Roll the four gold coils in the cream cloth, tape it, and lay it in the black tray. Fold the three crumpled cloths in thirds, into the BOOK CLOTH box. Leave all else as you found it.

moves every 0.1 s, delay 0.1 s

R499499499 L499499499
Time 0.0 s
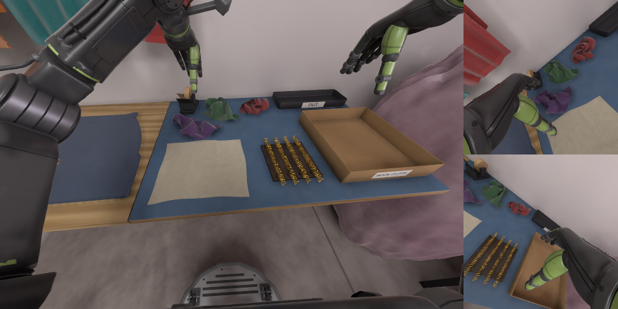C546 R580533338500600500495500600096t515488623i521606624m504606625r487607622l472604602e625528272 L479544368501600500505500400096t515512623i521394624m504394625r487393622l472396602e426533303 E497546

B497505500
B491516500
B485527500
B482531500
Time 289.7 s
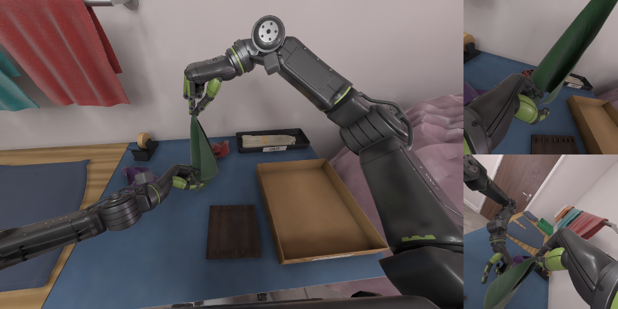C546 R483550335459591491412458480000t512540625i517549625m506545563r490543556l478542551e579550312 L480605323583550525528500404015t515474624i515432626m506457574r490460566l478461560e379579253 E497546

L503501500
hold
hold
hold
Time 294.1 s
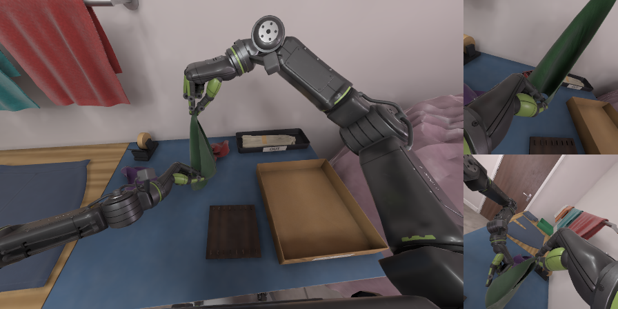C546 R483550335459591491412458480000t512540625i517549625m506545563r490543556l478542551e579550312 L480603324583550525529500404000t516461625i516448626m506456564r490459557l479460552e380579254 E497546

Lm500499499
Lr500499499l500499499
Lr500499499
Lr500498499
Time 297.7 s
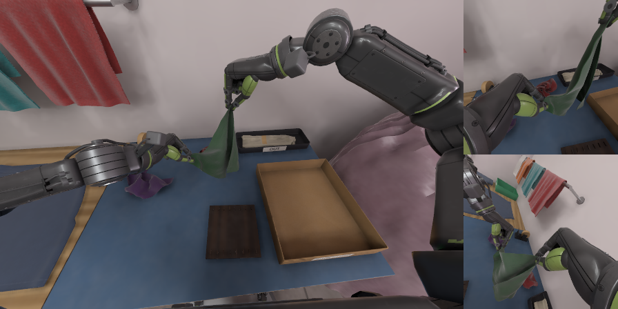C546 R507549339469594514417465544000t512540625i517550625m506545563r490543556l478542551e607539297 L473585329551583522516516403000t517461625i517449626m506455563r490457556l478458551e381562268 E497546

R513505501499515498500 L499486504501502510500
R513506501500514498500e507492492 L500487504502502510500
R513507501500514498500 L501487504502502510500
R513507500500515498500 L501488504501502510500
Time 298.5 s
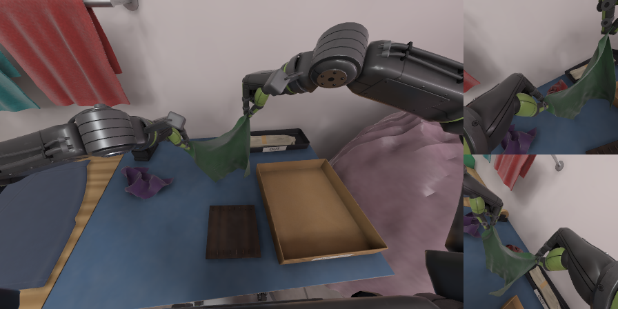C546 R518556341482596523442470576000t512541625i517550625m506545563r490543556l478542551e612535292 L472576334525594523505523403000t517461625i517448626m506455563r490457556l478458551e388553279 E497546

R510511500499514498500 L502488504501502511500
R509511500499514498500 L503489504501502510500
R508511500500514498500 L503490504501502509500
R507511500500512498500 L503490504502501508500
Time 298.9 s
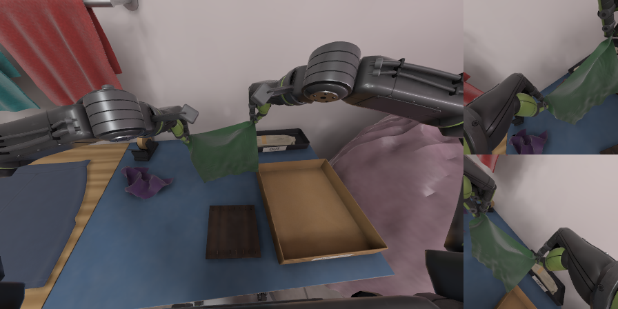C546 R523561342489596525458473587000t512541625i517550625m506545563r490543556l478542551e612534292 L472571336511596524498524403000t517461625i517448626m506455563r490457556l478458551e393548285 E497546

R506510500499510498500e494495503 L503491503501501507500
R505507499499509498500e495496503 L503492502501501506500e508489506
R503504499500507499500e495497503 L503494501501501505500
R501503499500504499500e497500503 L502496501
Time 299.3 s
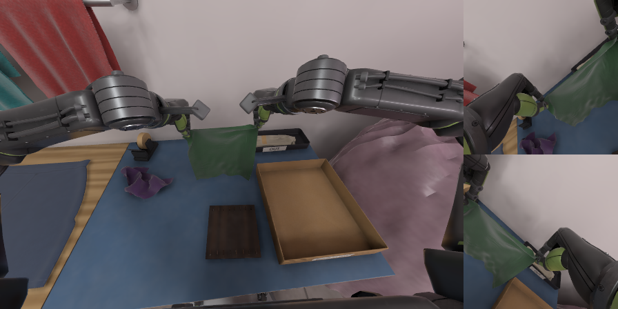C546 R526565342496597526472474593000t512541625i517550625m506545563r490543556l478542551e610533293 L473568337501597525494525403000t518461625i517449626m506455563r490457556l478458551e397543288 E497546

R501502499500502499500 L501497501500500502500
hold
R501499499500501500500
hold
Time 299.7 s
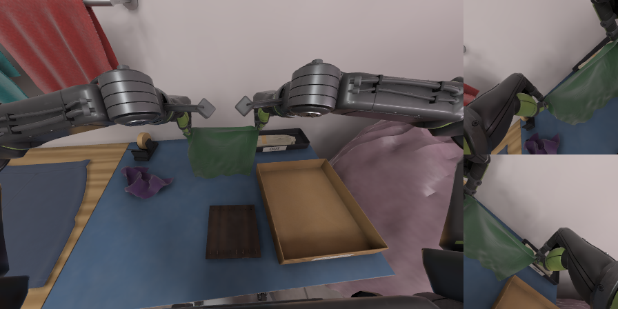C546 R527567342498597526476474594000t512541625i517550625m506545563r490543556l478542551e609533294 L474566338497597525493525404000t518461625i517449626m506455563r490457556l478458551e399542289 E497546

R500499499
hold
hold
R499499499 L499499499
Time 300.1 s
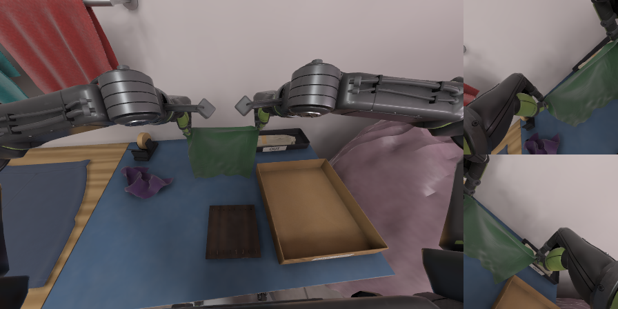C546 R527567342498597526477474594000t512541625i517550625m506545563r490543556l478542551e609533294 L474566338497597526493525404000t518461625i517449626m506455563r490457556l478458551e399542289 E497546

hold
L499499498
hold
hold
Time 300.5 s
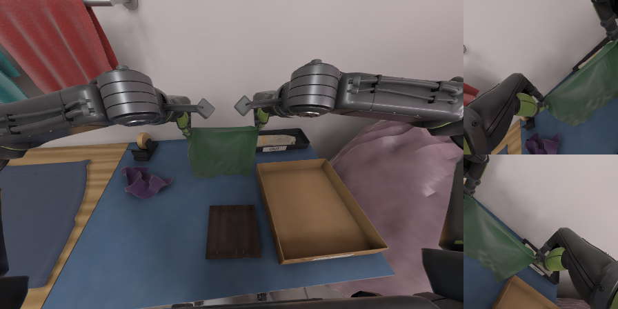C546 R526567342498597526477474594000t512541625i517550625m506545563r490543556l478542551e608533294 L474567338498597526493525404000t518461625i517449626m506455563r490457556l478458551e399542289 E497546

hold
hold
hold
hold
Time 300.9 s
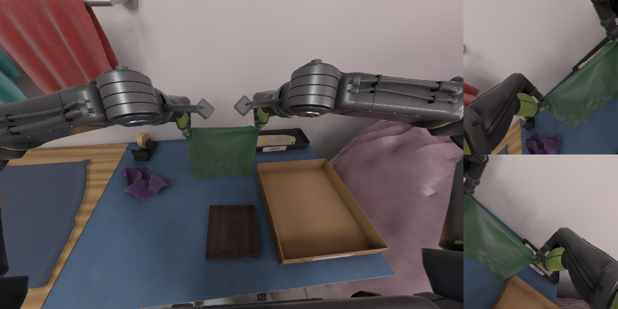C546 R526567342498597526477474594000t512541625i517550625m506545563r490543556l478542551e608533294 L473567338498597525493525404000t518461625i517449626m506455563r490457556l478458551e398542289 E497546

L500499499
hold
R501498500 L501498500
R502495501 L502495501
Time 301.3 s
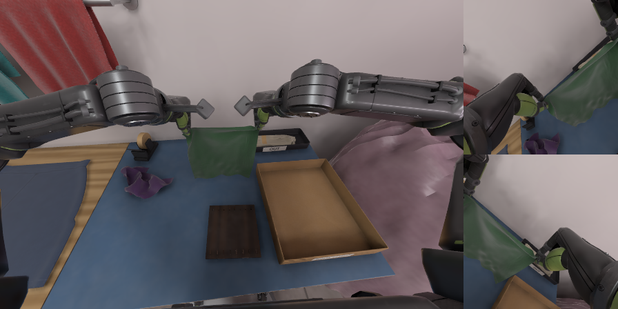C546 R526567342498597526476474594000t512541625i517550625m506545563r490543556l478542551e608533294 L473567338498597526493525404000t518461625i517449626m506455563r490457556l478458551e398542289 E497546

R503492503 L504492503
R504490504 L505490504
R505489505 L505489504
R505488505500499500500 L506488504
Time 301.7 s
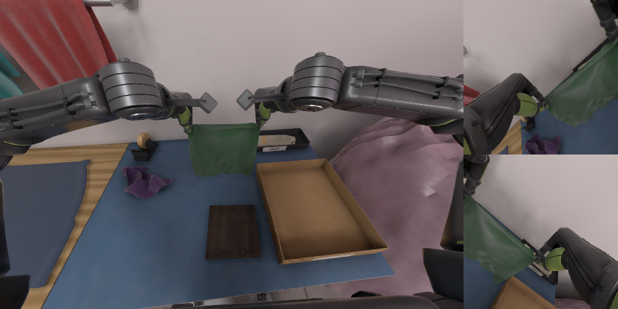C546 R528564344498597526476474594000t512541625i517550625m506545563r490543556l478542551e609532294 L475564340498597525493525403000t518461625i517449626m506455563r490457556l478458551e400540290 E497546

R505489505 L506489505
R505489505 L505489505
R504491504 L505491504501500500500
R503492503 L503492503
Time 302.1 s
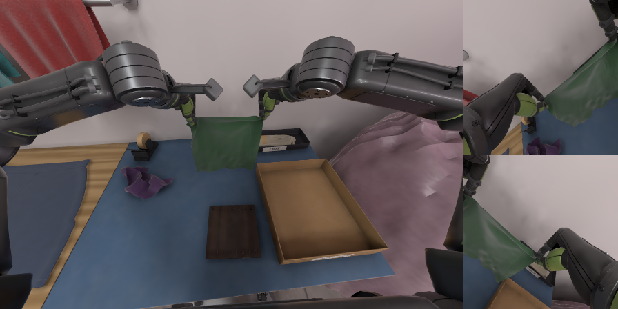C546 R530560347498597526476475594000t512541625i517550625m506545563r490543556l478542551e610532293 L477560342498597525493525403000t518461625i517449626m506455563r490457556l478458551e403538292 E497546

R502495501 L502495501
R500497500
hold
hold
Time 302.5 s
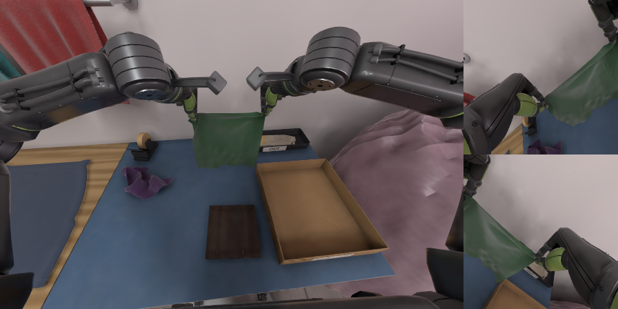C546 R531558348498597526476475594000t512541625i517550625m506545563r490543556l478542551e610531292 L479558343497597526493526404000t518461625i517449626m506455563r490457556l478458551e405537293 E497546

L499499499
B498496500
B493486500
B487473500
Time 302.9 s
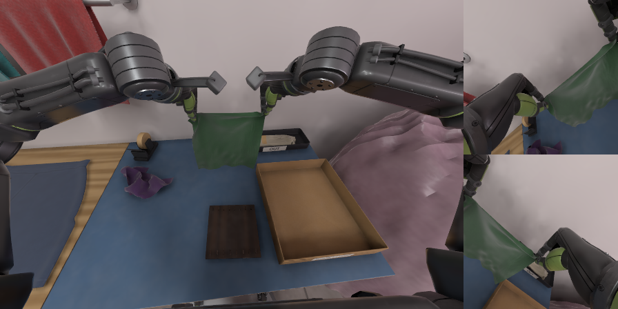C547 R531558348498597526476475594000t512541625i517550625m506545563r490543556l478542551e611531292 L479558343498597526493526404000t518461625i517449626m506455563r490457556l478458551e405537293 E497546

B481462500
B477453500
B474448500
B473447500
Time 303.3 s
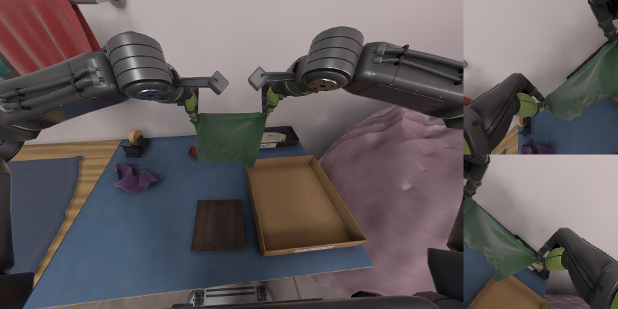C547 R532558347498597526476475594000t512541625i517550625m506545563r490543556l478542551e612531291 L480558343498596526493526404000t518461625i517449626m506455563r490457556l478458551e406537293 E497546

B475451500
R496500500500500500500 B479457500
B484467500
B490480500
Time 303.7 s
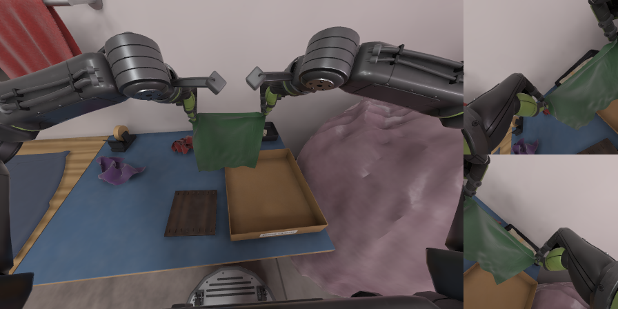C546 R530558348497597526476474593000t512541625i517550625m506545563r490543556l478542551e609531293 L478558343497596526493526404000t518461625i517449626m506455563r490457556l478458551e404537293 E497546

L495500500500500499500
L495500500
hold
hold
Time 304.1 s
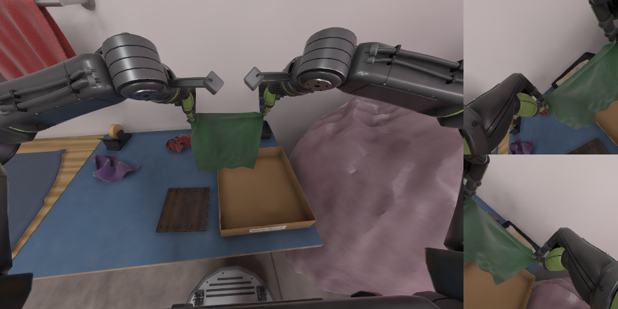C546 R529558348497597526476474594000t512541625i517550625m506545563r490543556l478542551e608531293 L477558343498596526493526404000t518461625i517449626m506455563r490457556l478458551e403538293 E497546

hold
R505498497
hold
hold
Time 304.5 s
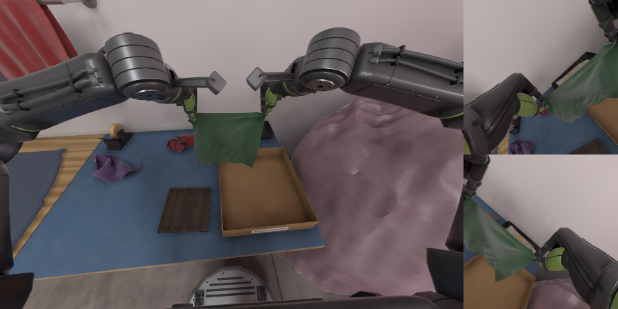C546 R531558348497597526476474594000t512541625i517550625m506545563r490543556l478542551e610531292 L478558343498596526493526404000t518461625i517449626m506455563r490457556l478458551e404537293 E497546

hold
hold
hold
hold
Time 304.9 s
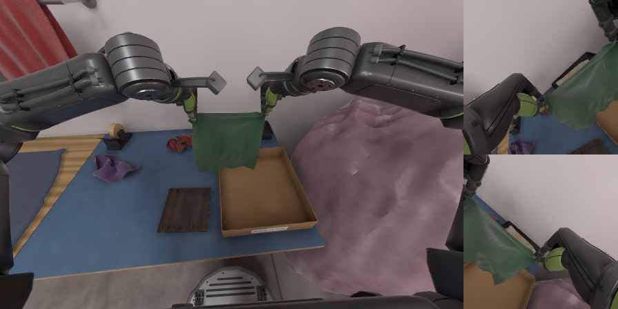C546 R531558348497597526476474594000t512541625i517550625m506545563r490543556l478542551e611531292 L479558343498597526493526404000t518461625i517449626m506455563r490457556l478458551e405537293 E497546

hold
hold
hold
hold
